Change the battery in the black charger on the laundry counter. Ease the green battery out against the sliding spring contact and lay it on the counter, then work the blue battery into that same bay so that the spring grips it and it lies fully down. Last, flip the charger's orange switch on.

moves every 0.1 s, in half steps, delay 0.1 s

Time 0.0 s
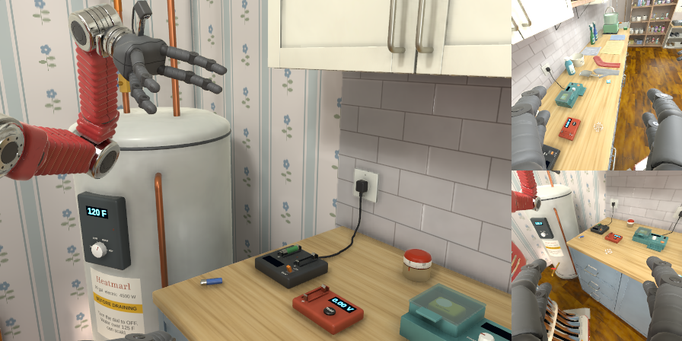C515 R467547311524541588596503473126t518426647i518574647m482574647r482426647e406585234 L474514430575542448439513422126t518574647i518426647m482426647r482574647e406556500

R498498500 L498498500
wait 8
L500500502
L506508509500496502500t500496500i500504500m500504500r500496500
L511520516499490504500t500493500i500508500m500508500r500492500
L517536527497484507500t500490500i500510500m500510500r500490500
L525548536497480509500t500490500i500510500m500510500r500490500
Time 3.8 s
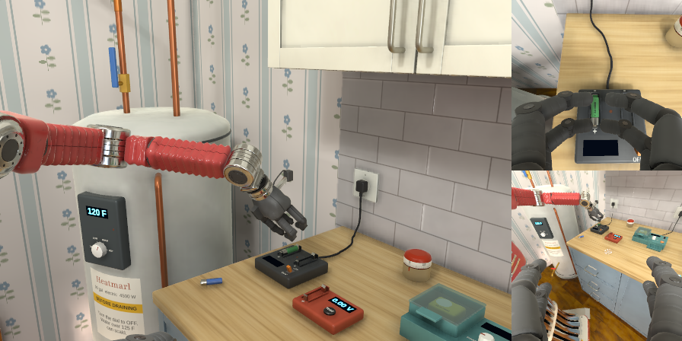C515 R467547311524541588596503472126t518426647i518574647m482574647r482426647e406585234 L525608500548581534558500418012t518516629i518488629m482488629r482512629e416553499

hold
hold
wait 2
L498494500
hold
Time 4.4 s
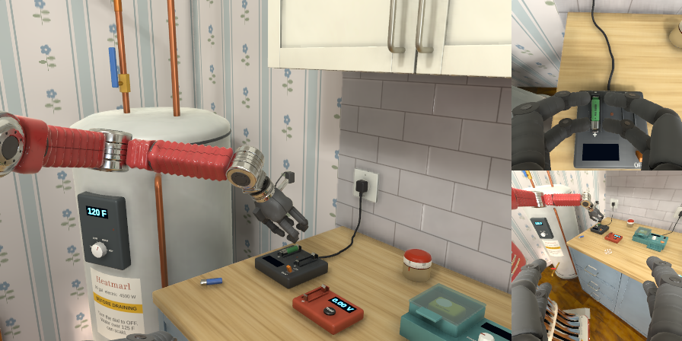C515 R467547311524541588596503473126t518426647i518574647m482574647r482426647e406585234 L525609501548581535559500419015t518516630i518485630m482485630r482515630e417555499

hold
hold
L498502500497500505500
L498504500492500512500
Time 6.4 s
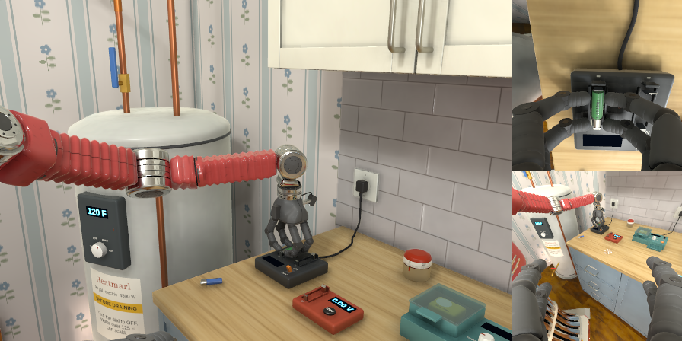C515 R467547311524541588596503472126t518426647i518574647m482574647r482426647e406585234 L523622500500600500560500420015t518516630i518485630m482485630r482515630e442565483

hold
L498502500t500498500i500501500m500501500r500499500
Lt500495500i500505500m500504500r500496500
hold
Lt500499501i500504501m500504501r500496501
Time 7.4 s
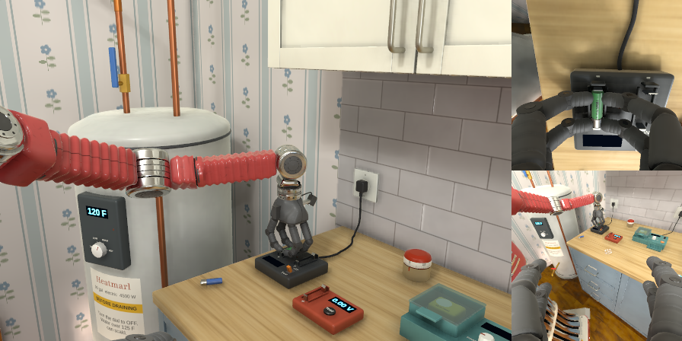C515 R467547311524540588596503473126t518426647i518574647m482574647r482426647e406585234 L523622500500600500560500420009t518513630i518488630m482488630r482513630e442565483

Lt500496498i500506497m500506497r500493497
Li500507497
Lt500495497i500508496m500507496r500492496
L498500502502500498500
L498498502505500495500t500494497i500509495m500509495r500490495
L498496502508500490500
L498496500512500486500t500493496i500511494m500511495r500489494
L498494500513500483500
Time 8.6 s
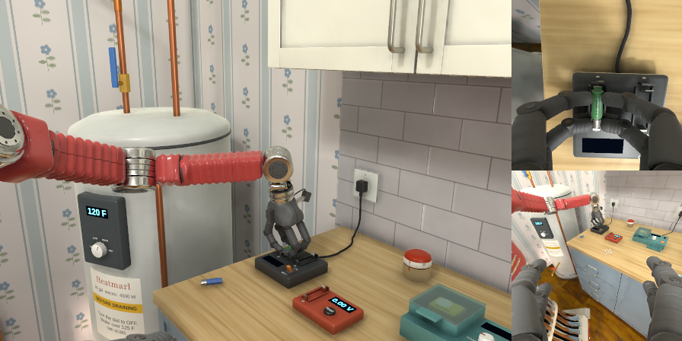C515 R467547311524541588596503473126t518426647i518574647m482574647r482426647e406585234 L523621500515598512560500420008t518512630i518488630m482488630r482512630e432564489

L498492498511500484500t500490493i500516490m500515491r500484491
L498488498511500484500e471480520
L500482500512500486500t500489493i500517489m500516490r500483490e475474519
L500472500510500486500
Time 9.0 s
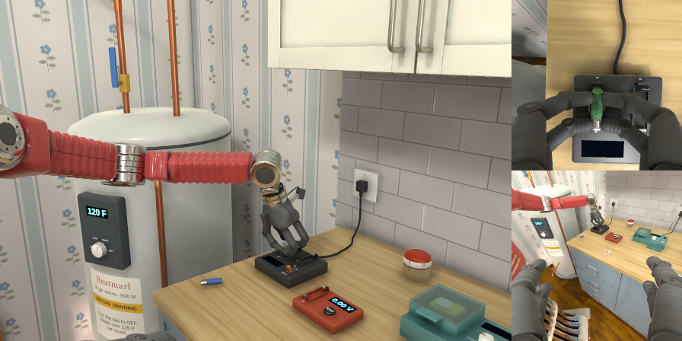C515 R467547311524541588596503473126t518426647i518574647m482574647r482426647e406585234 L523620500526595520560500420008t518512630i518488630m482488630r482512630e426562493

L500468498508502488500i500519488m500518489r500482489
L500468500505502493500t500488492i500519487m500519488r500481488
L498476502503500495500
L498486502t500487491i500521486m500520487r500479487
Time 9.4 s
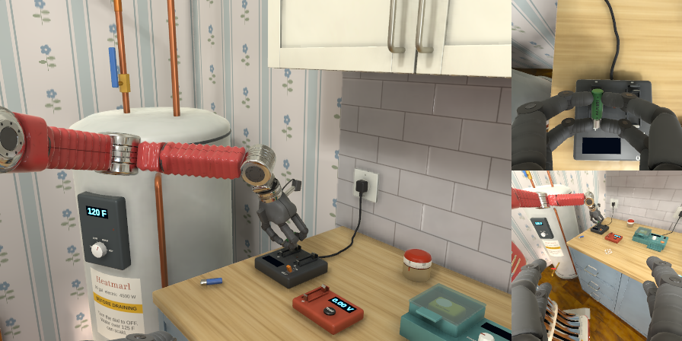C515 R467547311524541588596503473126t518426647i518574647m482574647r482426647e406585234 L524614500534591525559500419008t518512630i518488630m482488630r482512630e422555497

hold
Lt500486490i500522484m500521485r500478485
hold
L497498496t500485490i500523484m500522485r500477484
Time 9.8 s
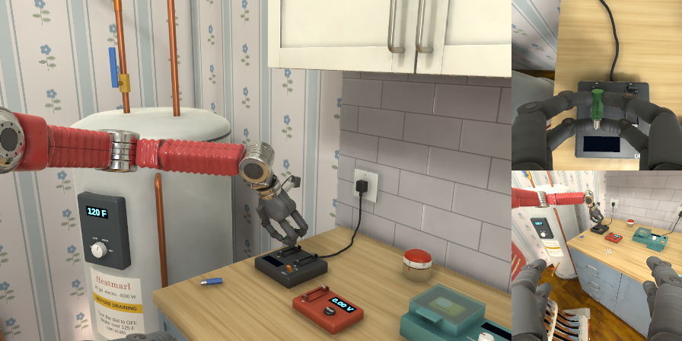C515 R467547311524541588596503473126t518426647i518574647m482574647r482426647e406585234 L524613500535590526559500420008t518512630i518488630m482488630r482512630e422555497

L490500488498504502500t500484489i500523483m500523484r500476483
L480500477497508505500
L465502462496512509500t500484488i500525482m500524483r500475482
L454506447494516513500t500483488i500525481m500525482r500475481
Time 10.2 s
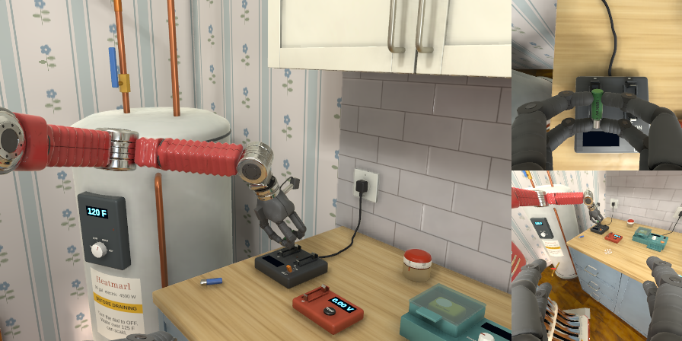C515 R467547311524541588596503473126t518426647i518574647m482574647r482426647e406585234 L521613497534591523556500417008t518512630i518488630m482488630r482512630e420552498

L444508437491520516500
L439510432489522518500
L438512430489522520500
L441516433489520520500
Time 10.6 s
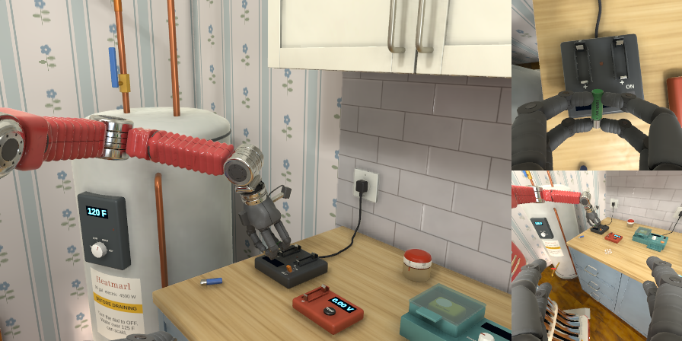C515 R467547311524541588596503473126t518426647i518574647m482574647r482426647e406585234 L511615486527595515546501411008t518512630i518488630m482488630r482512630e417547500

L452524446488516523500
L465532462488512525500
L480538477490508524500
L490542488491504520500
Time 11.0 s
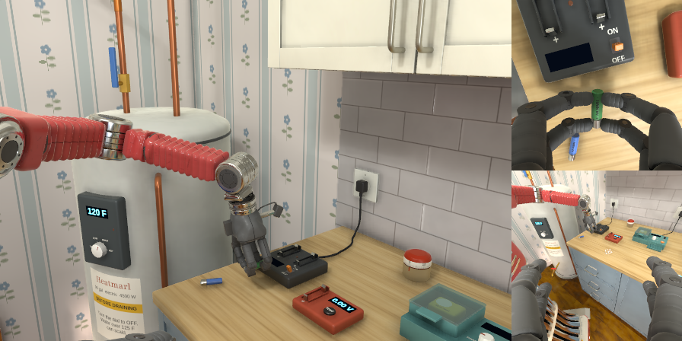C515 R467547311524541588596503472126t518426647i518574647m482574647r482426647e406585234 L500622473510599505534501406008t518512630i518488630m482488630r482512630e419550499

L495538495493502516500
L498530498496500511500
L500518500
L500510500t500487490i500521486m500520487r500479486
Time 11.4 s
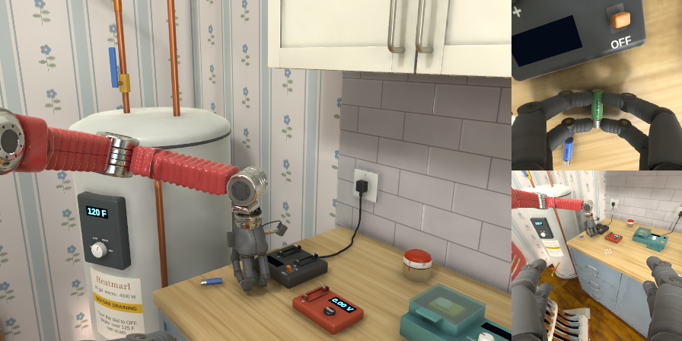C515 R467547311524541588596503472126t518426647i518574647m482574647r482426647e406585234 L499629472501600500533500406008t518512630i518488630m482488630r482512630e421558496

Lt500495497i500508496m500508496r500492496
Lt500501500i500501500m500501500r500500501
Li500499500m500499500r500501500
Lt500501500
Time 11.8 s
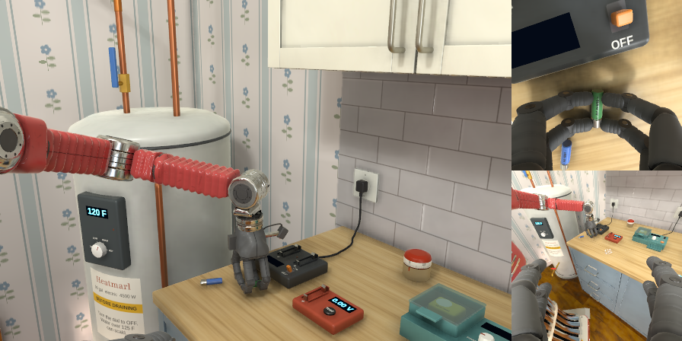C515 R467547311524541588596503472126t518426647i518574647m482574647r482426647e406585234 L499630472500600500533500406009t518513630i518488630m482487630r482513630e421559496

Lt500501500i500499500m500499500r500501500
Lt500503500i500497500m500497500r500503500
Lt500508501i500492501m500492501r500508501
Lt500510501i500489501m500489501r500511501
Lt500506500i500493500m500494500r500507500
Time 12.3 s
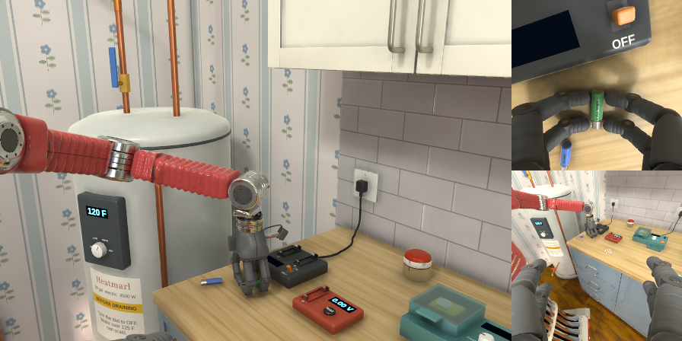C515 R467547311524541588596503472126t518426647i518574647m482574647r482426647e406585234 L499630472500600500533500406020t518519630i518482630m482482630r482518630e421559496

Lt500501500i500498500m500498500r500502500
hold
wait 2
L498488500
L498478500
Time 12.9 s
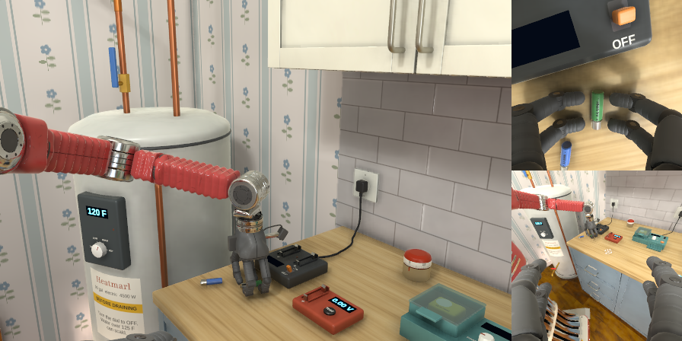C515 R467547311524541588596503473126t518426647i518574647m482574647r482426647e406585234 L499630472500600500533500406027t518522631i518478631m482478630r482522630e421559496

L494466501
L488462502500502500500
L479468506500504500500e489428520
L469478508500506500500e496392521
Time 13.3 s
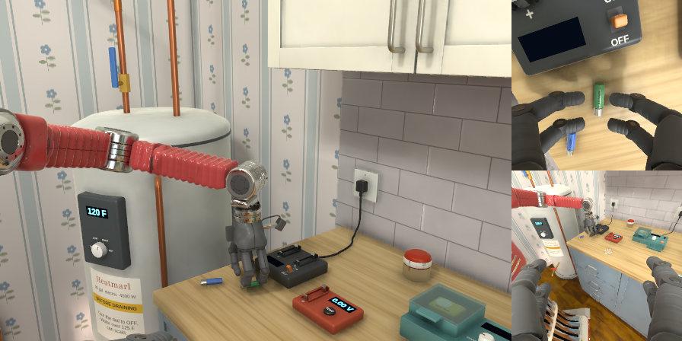C515 R467547311524541588596503473126t518426647i518574647m482574647r482426647e406585234 L497624472500600500532500405027t518522631i518478631m482478630r482522630e420554498

L467482508500508500500e506358513
L461486507498510500500
L447490512498512500500
L436494516500514500500
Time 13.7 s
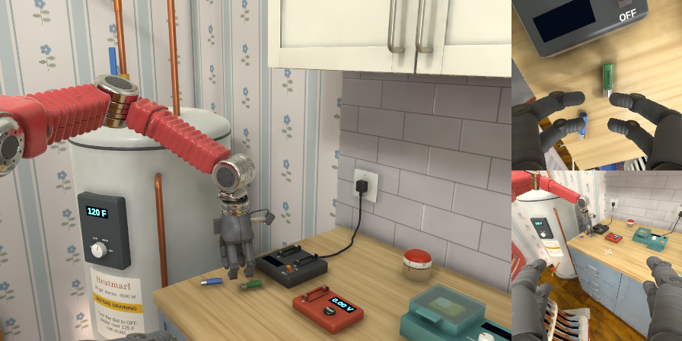C515 R467547311524540588596503472126t518426647i518574647m482574647r482426647e406585234 L488621474500600500525500403027t518522631i518478631m482478630r482522630e422519499

L440494517500512500500
L452496515498510500500
L475498507
hold
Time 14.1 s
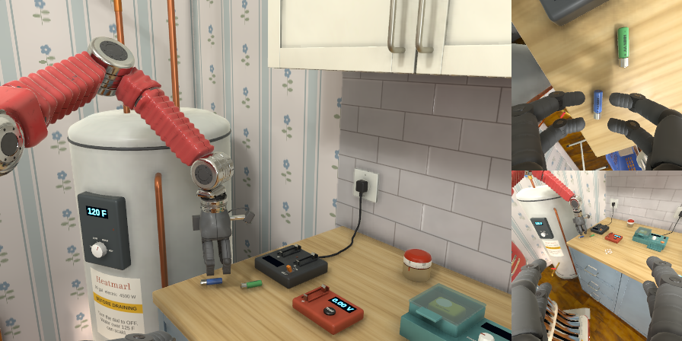C515 R467547311524540588596503473126t518426647i518574647m482574647r482426647e406585234 L478621477501600500518500402027t518522631i518478631m482478630r482522630e420507497

hold
hold
L496504499
L493510497
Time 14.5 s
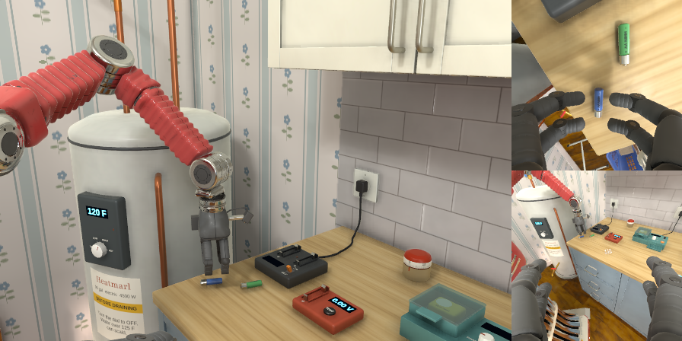C515 R467547311524541588596503473126t518426647i518574647m482574647r482426647e406585234 L478621477500600500518500402027t518522631i518478631m482478630r482522630e420507497

L489518496
L489522496
L489522498502498502500
L491520497
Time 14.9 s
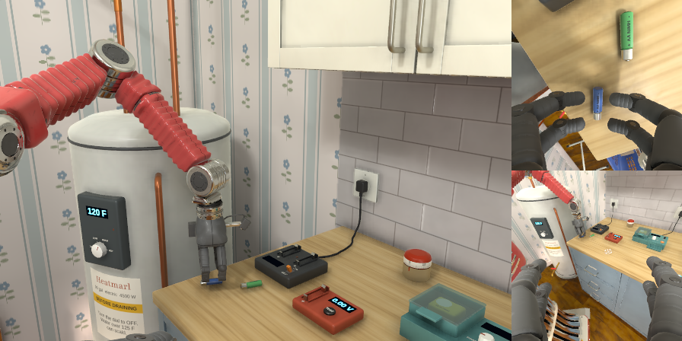C515 R467547311524541588596503472126t518426647i518574647m482574647r482426647e406585234 L476626476500600500518500402027t518522631i518478631m482478630r482522630e421510498

L496518499500500500500
L500516500
L500512500
L498508500
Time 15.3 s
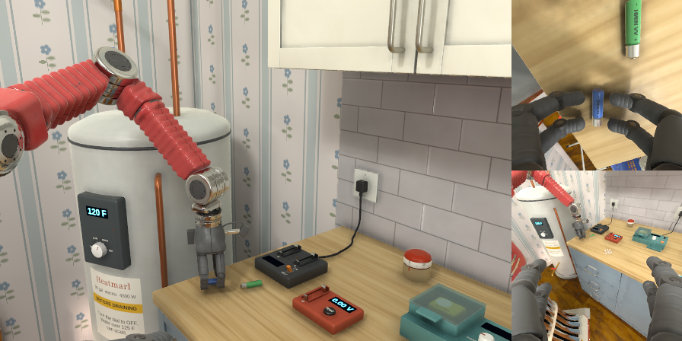C515 R467547311524541588596503472126t518426647i518574647m482574647r482426647e406585234 L476629476500600500518500402027t518522631i518478631m482478630r482522630e421513498

L498502500
hold
Lt500497500i500502500m500502500r500498500
Lt500494500i500505500m500505500r500495500
hold
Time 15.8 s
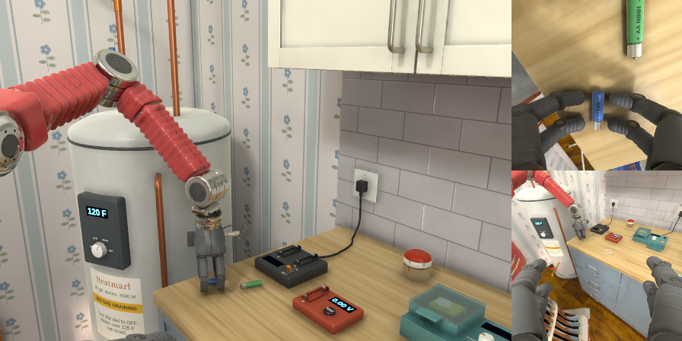C515 R467547311524541588596503472126t518426647i518574647m482574647r482426647e406585234 L476630476500600500518500402026t518521631i518479631m482478630r482522630e421514498

Li500505500m500505500r500495500
Lt500498500i500505500m500505500r500495500
Lt500498500i500505500m500505500r500495500
Lt500497500i500505500m500505500r500495500
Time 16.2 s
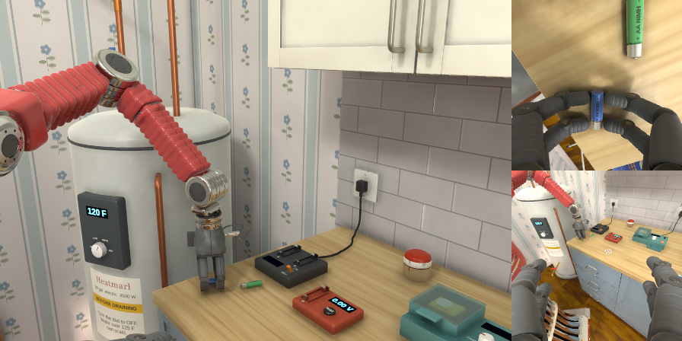C515 R467547311524541588596503472126t518426647i518574647m482574647r482426647e406585234 L476630476500600500518500402015t518515631i518485631m482484630r482516631e421514498

Lt500501500i500501500m500501500r500499500
Lt500494495i500511493m500511493r500489493
Lt500487490i500520485m500520485r500479485
Lt500483488i500525480m500526480r500474480
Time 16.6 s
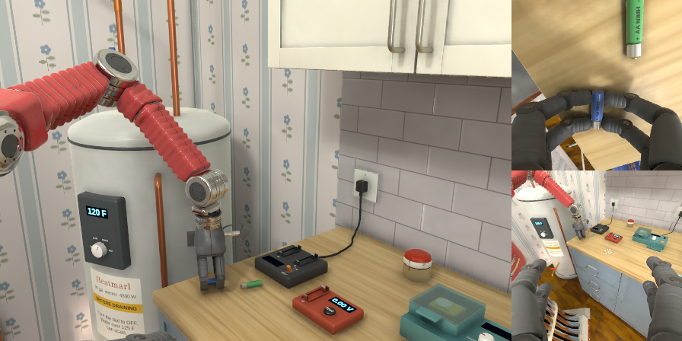C515 R467547311524541588596503472126t518426647i518574647m482574647r482426647e406585234 L476630476500600500518500402011t518515630i518488630m482487630r482513631e421514498

Lt501486492i500521486m500522486r500478485
Lt501489493i500517490m500518489r500481488
Lt501492495i500513493m500515492r500485491
Lt500494497i500510495m500511495r500488494
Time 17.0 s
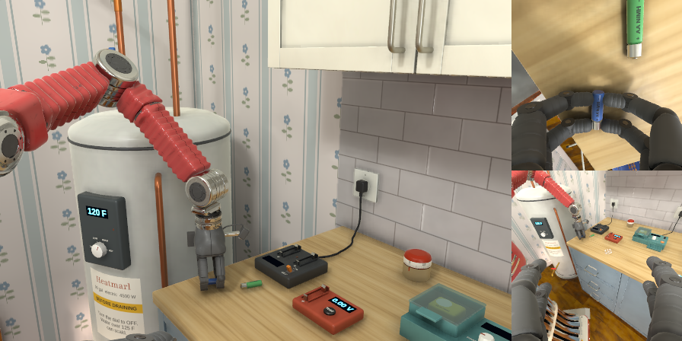C515 R467547311524541588596503473126t518426647i518574647m482574647r482426647e406585234 L476630476500600500518500402009t519513629i518489629m482488629r482513629e421514498

L500496500t500497498i500506497m500507497r500492496
L500488500t499500500i500502500m500503499r500496498
L500478500
L500464500t500499499
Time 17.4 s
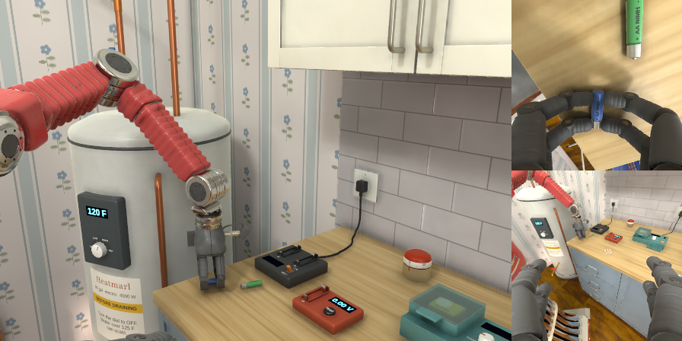C515 R467547311524541588596503472126t518426647i518574647m482574647r482426647e406585234 L476630476500600500518500402010t518514630i518488630m482487630r482513630e421513498

L502456502
L512452508502496498500
L523454512503492493500
L540460521504488489500t500499500
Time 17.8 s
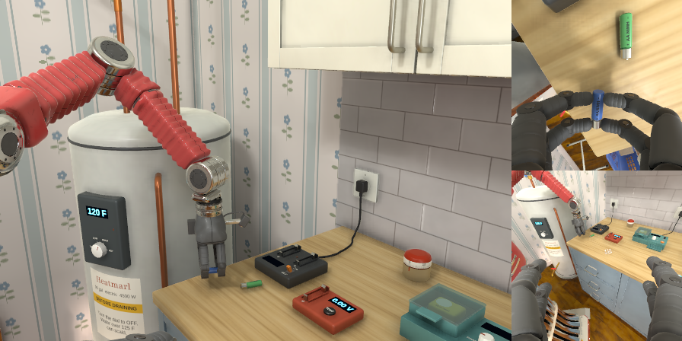C515 R467547311524541588596503473126t518426647i518574647m482574647r482426647e406585234 L477622477501600501519501402010t518514629i518488630m482487630r482513630e420506497

L554470529508484486500
L570482538509480482500
L579488543510478478500
L583492544510478476500
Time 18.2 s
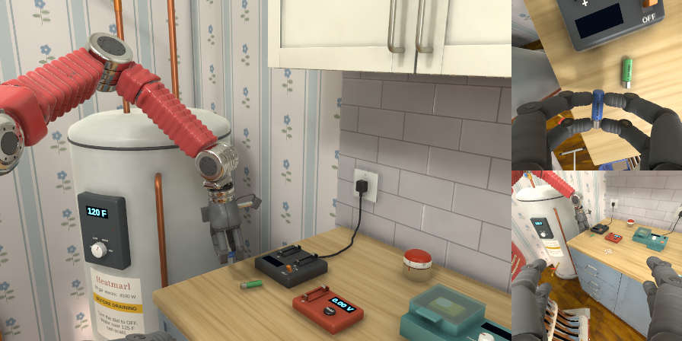C515 R467547311524541588596503472126t518426647i518574647m482574647r482426647e406585234 L491615484512599507532503405010t518514630i518488630m482487630r482513630e421508497

L583492544510478478500m500504498
L579494541509478480500
L569494534509480480500
L561494532509484482500e503568508
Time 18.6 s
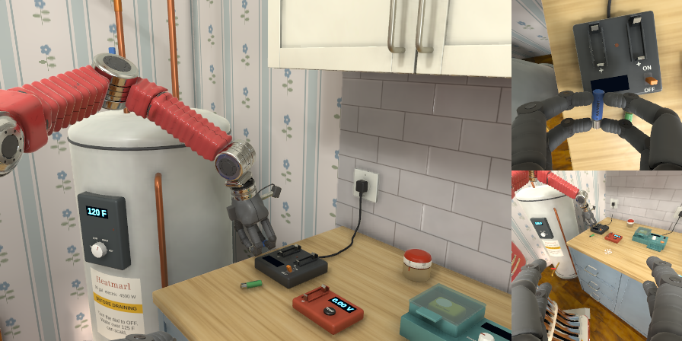C515 R467547311524541588596503472126t518426647i518574647m482574647r482426647e406585234 L508614492524596516547503412010t518514630i518488630m482487630r482513630e423522499

L543494525508488486500e509544503
L532494521504490491500e519502494
L530494517504490491500
L531494515504492491500
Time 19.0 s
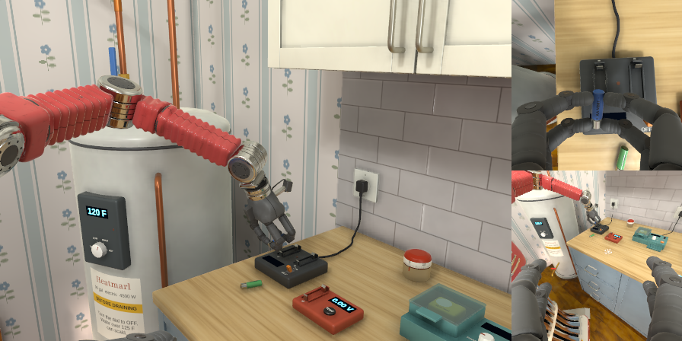C515 R467546311524541588596503472126t518426647i518574647m482574647r482426647e406585234 L517613498530593522555502417010t518514630i518488630m482487630r482513630e426524498

L531496513504492491500e530482486
L529496513503492491500
L516496509
hold
